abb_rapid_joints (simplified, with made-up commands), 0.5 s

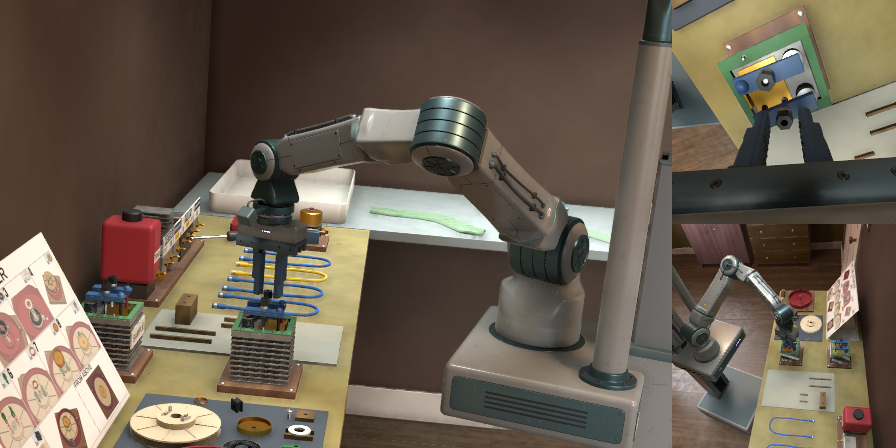R joints -74 55 -80 110 59 71 64, 498 169 982, 0 0 -100, 100 -3 0, 26. Torso joints 542. Base. Camera -164 1778 1533, 31 -92 -24, -94 -34 8
MoveAbsJ [-73.9,55.5,-79.7,109.6,59.0,70.8,64.5], v10, fine, tool0;
g_MoveTo 26.1;
Set_torso [541.8];
Set_base [0.0,0.0,0.0];

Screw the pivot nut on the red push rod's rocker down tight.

MoveAbsJ [-70.4,45.6,-69.3,109.6,49.2,61.7,6.2], v100, fine, tool0;
